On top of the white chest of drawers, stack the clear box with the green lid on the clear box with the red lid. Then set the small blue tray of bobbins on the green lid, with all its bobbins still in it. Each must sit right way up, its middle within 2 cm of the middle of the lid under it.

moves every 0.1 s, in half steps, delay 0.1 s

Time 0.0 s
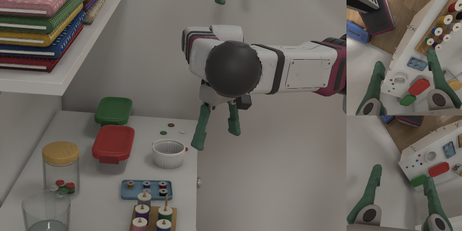C524 R545580614500600500426500433100e600545598 L530633510500600500426500433100e526571452

hold
L499500506504498499500
L490500531514486497500
L473496569533468493500
L454490607553450488500
L432476634568434481500
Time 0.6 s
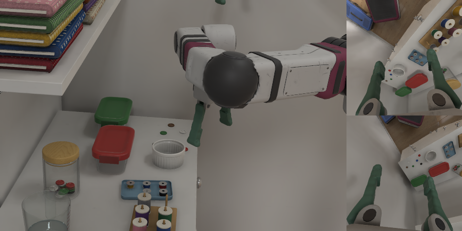C524 R545580614500600500426500433100e600545598 L525632521502598518438515423100e525575452

R500500500 L414460645578424472500
L401448640581420464500
L397444618577424458500
L404448590567436458500
L419460563554450465500
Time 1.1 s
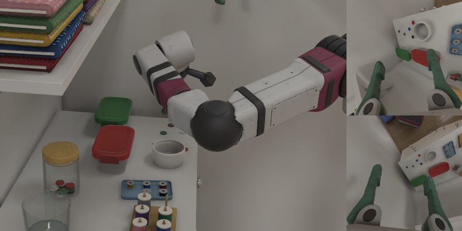C524 R545580614500600500426500433100e600545598 L498619557493560580515579441100e523602460

L445474539536466477500
L473488518518482488500
hold
L500498500
hold
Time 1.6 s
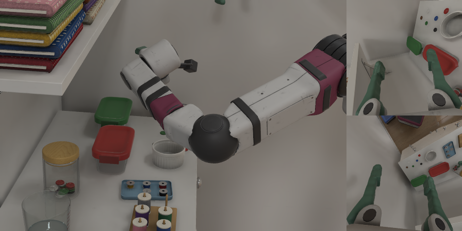C524 R545580614500600500426500433100e600545598 L490616563486547587533585459100e523608464

hold
R500504500 L500504500
R500512500e500510500 L500512500e502512498
R500524500e500526500 L500524500e500524498
R502536500e500536500 L500534500e500536498
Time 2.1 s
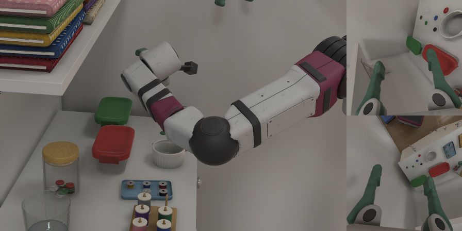C524 R545583614500600500426500433100e600547598 L490619563486547587533585459100e523611464

R500544500e500540500 L500544500e502544500
R500552500e499538496 L500552500e504550499
R502552500e499540496 L500552500e504550499
R502548500e500542498 L500548500e502548500
R502542500e500544502 L500542500e500544500
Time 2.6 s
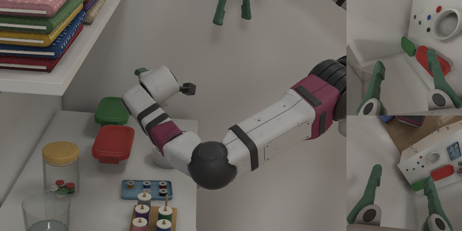C524 R545597614501600500426500433100e600559597 L490632563486547587533585459100e523624464

R502544500e500544500 L500542500e502544500
R502544500e500546502 L500542500e502542498
R502544500e500546502 L502544500e502544498
R502544500e500544502 L502544500e502544500
R502544500e500544500 L500544500e502546500
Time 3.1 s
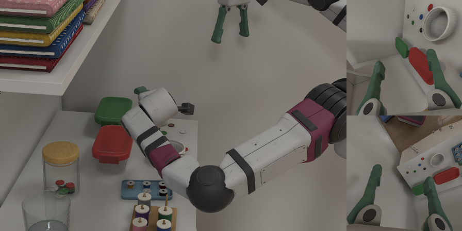C524 R545608614500600500426500433100e600569597 L490643563486547587533585459100e523634464

R502544500e500544502 L500544500e500544500
R502544500e500546502 L500544500e502544500
R502540500e499548504 L500538500e500540498
R502530500e501546506 L500528500e498532498
R502516500e501528504 L502516502e498520498
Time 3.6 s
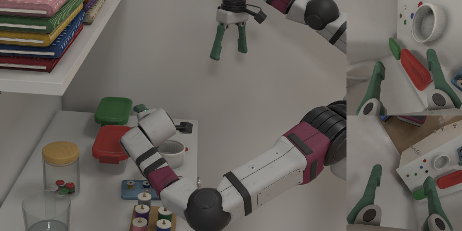C524 R545620614500600500426500433100e600581597 L490655562486547587533585459100e523646464

hold
hold
hold
hold
L491492506504498491477
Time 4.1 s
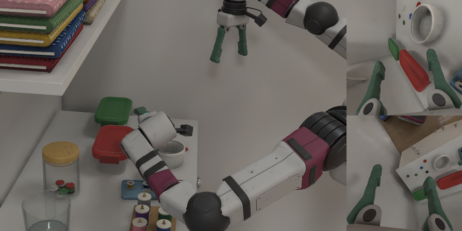C524 R545621614500600500426500433100e600585598 L490656563486547587533585459100e523648464

R500502500 L482480514509498482500
L472466524513498473500
L463454532518496466500
L453442542524494457500
L446434547531492449500
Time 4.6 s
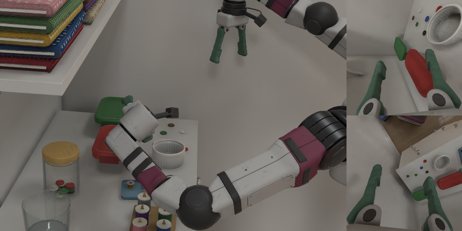C524 R545621614500600500426500433100e600585598 L483647568494539592554579470091e520650472

L443432552534492446500
L444436556536490444500
L448444555540490443500
L450452555542488445500
L451460552543486447500
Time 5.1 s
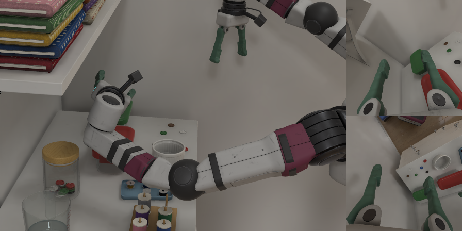C524 R545621614500600500426500433100e600585598 L466629585500502600591541500077e515649501

L452466548541486447500
L454472544541484447500
L457478541540482445500
L463482538538478446500
L468486535536474444500
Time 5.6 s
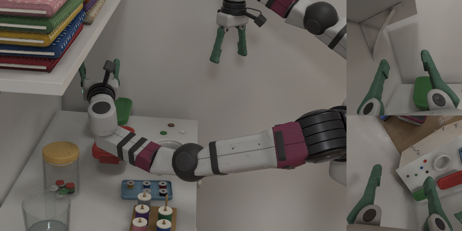C524 R545621614500600500426500433100e600585598 L455621597478469592597487519077e519651519

L481490528530470445500
L492494520524468446500
L502496510518472458500
L507498503511478473500
L506500501506482480500
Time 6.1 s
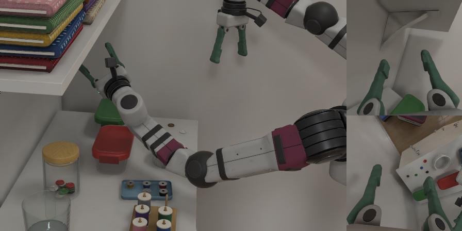C524 R545621614500600500426500433100e600585598 L453620602445467577578446532077e526659524

L506496497509482482500e512510508
L507494496508482480500
L511500502509482474500
L515502505510484467500
L513504504510486469500
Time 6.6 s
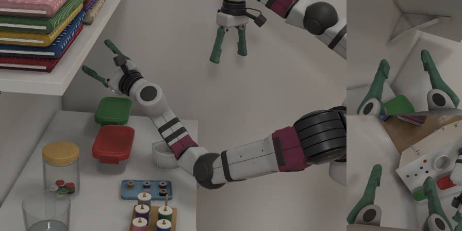C524 R545621614500600500426500433100e600585598 L454620602427476564558428538077e531663530

L509504502508488476500
L502502502505492485500
L500500500503496493500
L500502500502498498500
L502500500
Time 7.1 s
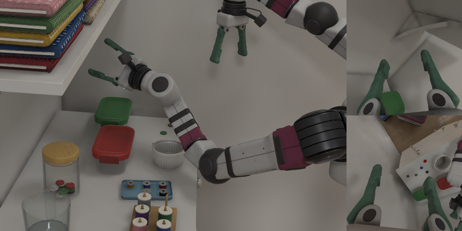C524 R545621614500600500426500433100e600585598 L456620603419484557543418538077e535662535

hold
hold
L502502502504498491500
L504504501509496482500
L507508503513492473500
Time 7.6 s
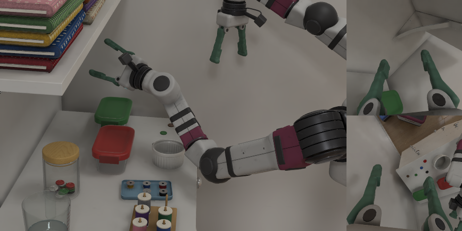C524 R545621614500600500426500433100e600585598 L456621603418487556538415536077e535662535

L507516505518488466500
L508522509524486459500
L508530511531484451500
L507534513536482446500
L505540513540482445500
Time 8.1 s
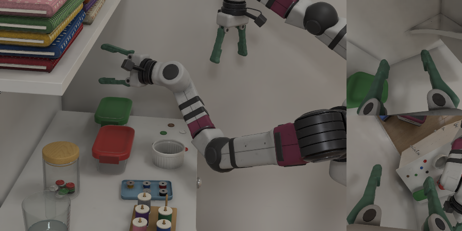C524 R545621614500600500426500433100e600585598 L458627605411508545499401516077e538659542

L505542515541482447500
L505542515541482447500
L507542517543482447500
L507544517543482447500
L508544519543482447500
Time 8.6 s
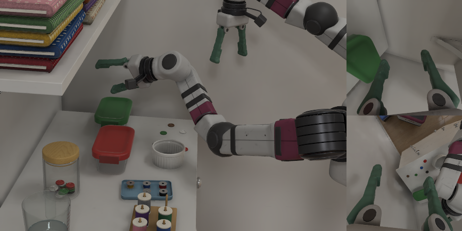C524 R545621614500600500426500433100e600585598 L460639609415536539452417473077e539651549

L508542519543482449500
L510540518543482449500
L510540518541482449500
L509536517537484452500
L509532515533486459500
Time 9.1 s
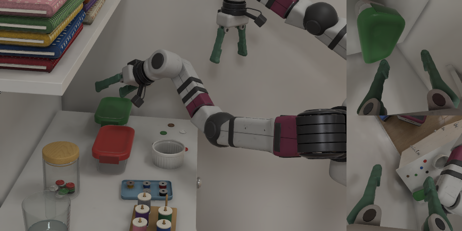C524 R545621614500600500426500433100e600585598 L462651615431557544430465437077e538645550

L509524513528488466500
L506518509521492473500
L504512507513494483500
L503506504508496490500
L502502502
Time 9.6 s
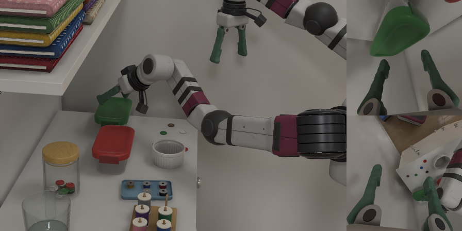C524 R545621614500600500426500433100e600585598 L464656618443564552432499426077e535644549

L500502500502500498500
hold
hold
hold
L500518502
L499536504
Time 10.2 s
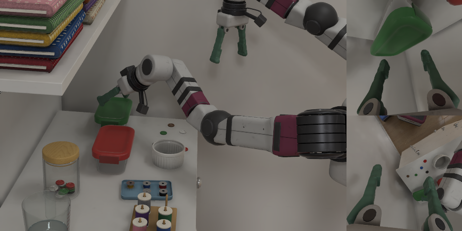C524 R545621614500600500426500433100e600585598 L463657618443564552432500426077e535644549

L499534504
L498522502
L500510500
hold
hold
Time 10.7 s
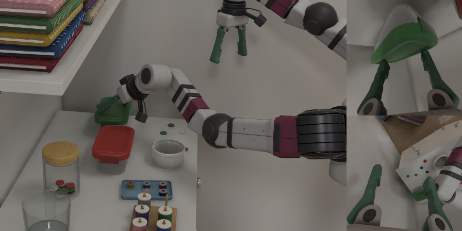C524 R545621614500600500426500433100e600585598 L463664619443564552432500426077e536646549

hold
hold
L500504500
L500508500
L500510500
L500508500
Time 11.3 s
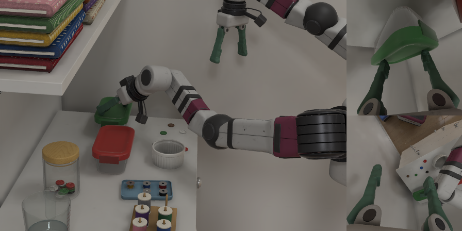C524 R545621614500600500426500433100e600585598 L463665619443564552432500426077e536646549

L500510500498500498500
L500514500498500498500
hold
L498502500
L500502500
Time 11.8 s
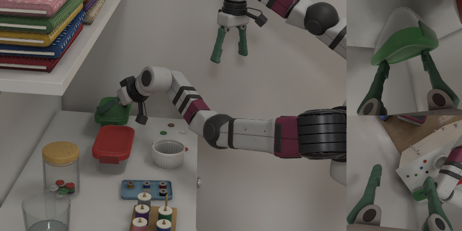C524 R545621614500600500426500433100e600585598 L463665619443564552432500426077e536646549

hold
L500502500500500500500
hold
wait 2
L504506499500492500500
L508508498500484498500
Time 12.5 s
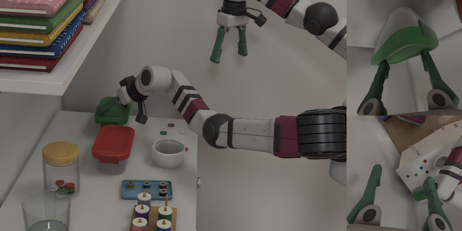C524 R545621614500600500426500433100e600585598 L463665618443564552433500426077e536646549

L512510500500476498500
L514512499498470498500
L514512499498468498500
L514514499500472498500
L510514500500478498500
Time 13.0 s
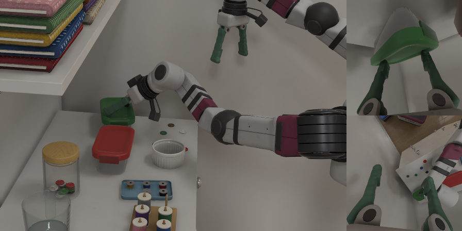C524 R546621614500600500426500433100e600585598 L466665618432564536453500412077e541645553

L504514501500486498500
L502516500
L502516500497496496500
hold
L500516500
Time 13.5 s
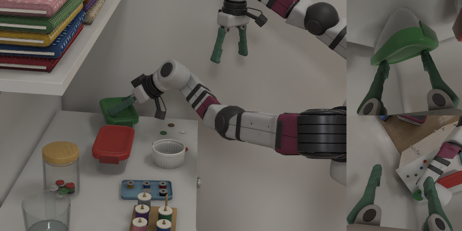C524 R546621614500600500426500433100e600585598 L468665618429564530461500408077e544643556

hold
hold
L498498500499500496523
L498482500497502496500
L496478501497510496500
L498486500497518496500
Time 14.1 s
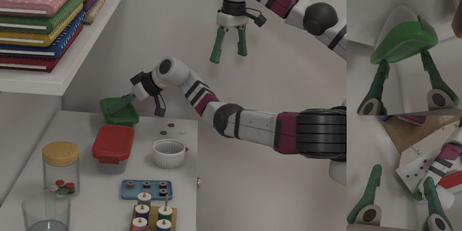C524 R545621614500600500426500433100e600585598 L467663618431565531459500409079e543642556

L500492498495526495500
L500496498495532495500
L500500498495534495500
L502500498495534495500
L503500495495534495500
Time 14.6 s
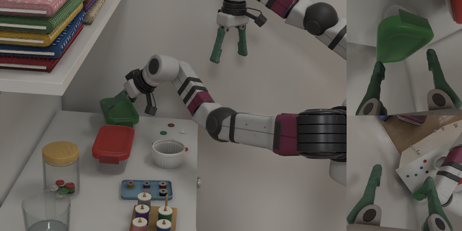C524 R545621614500600500426500433100e600585598 L467661618444570545436498423100e538643552

L505500495495534495500
L505498493495534495500
L505498493495534495500
L507500493495534495500
L507500493495534495500
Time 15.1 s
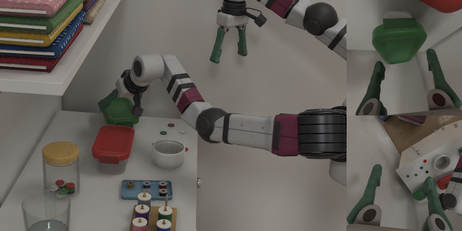C524 R545621614500600500426500433100e600585598 L469661616464575556415498448100e532641547

L506500491497530494500
L506498491497526496500
L505500495498518498500
L504500497500510498500
L502500498500506498500
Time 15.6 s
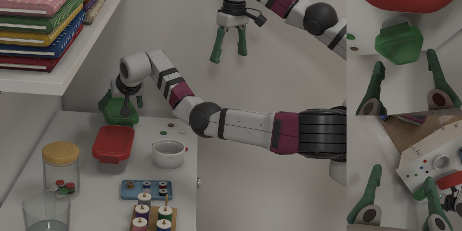C524 R545621614500600500426500433100e600585598 L470662615481577561405500470100e527636544

hold
hold
hold
L500512502
L501526504500502502500
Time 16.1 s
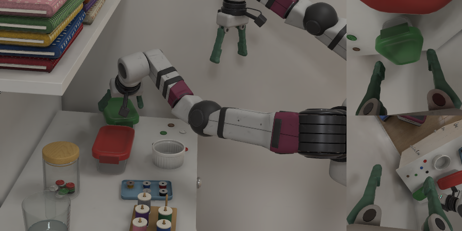C524 R545621614500600500426500433100e600585598 L470662614482577561404500471100e527635544

L501526504
L500518502
L500510500
hold
L502500500502500500500
